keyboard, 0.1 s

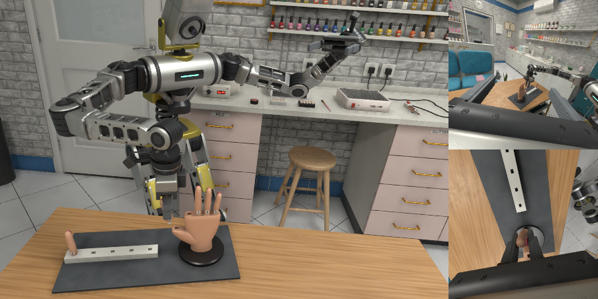R -112 506 658, 0 100 0, -15 0 99, 19. L 329 154 1034, -64 7 -76, -76 7 65, 110. Base. Camera 651, 3 45 89, 100 -6 0

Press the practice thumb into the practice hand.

R> d4 r4 x19
